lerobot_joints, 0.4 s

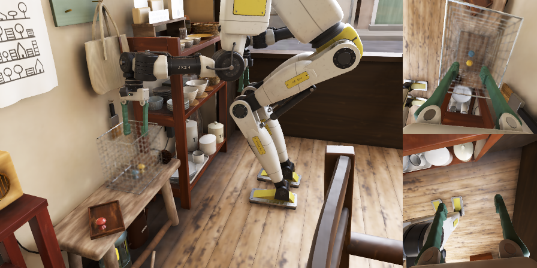R joints 2 10 -16 123 17 -86 2, 249 -260 465, 0 0 -100, 0 -100 0, 124. L joints 41 5 30 94 -56 -98 -63, 470 497 493, -1 19 -98, 100 4 0, 56. Torso joints 252. Camera -148 1371 951, 34 -84 -42, -93 -36 -4
{"right_j1.pos": 1.6, "right_j2.pos": 10.1, "right_j3.pos": -15.7, "right_j4.pos": 123.3, "right_j5.pos": 16.8, "right_j6.pos": -85.6, "right_j7.pos": 1.8, "right_grip.pos": 100, "left_j1.pos": 41.3, "left_j2.pos": 5.5, "left_j3.pos": 30.3, "left_j4.pos": 94.3, "left_j5.pos": -55.7, "left_j6.pos": -98.3, "left_j7.pos": -63.2, "left_grip.pos": 45, "t1.pos": 252.4}

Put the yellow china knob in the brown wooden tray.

{"right_j1.pos": 1.6, "right_j2.pos": 10.1, "right_j3.pos": -15.7, "right_j4.pos": 123.3, "right_j5.pos": 16.8, "right_j6.pos": -85.6, "right_j7.pos": 1.8, "right_grip.pos": 100, "left_j1.pos": 45.4, "left_j2.pos": 6.0, "left_j3.pos": 40.3, "left_j4.pos": 76.7, "left_j5.pos": -56.8, "left_j6.pos": -86.3, "left_j7.pos": -72.5, "left_grip.pos": 45, "t1.pos": 252.4}
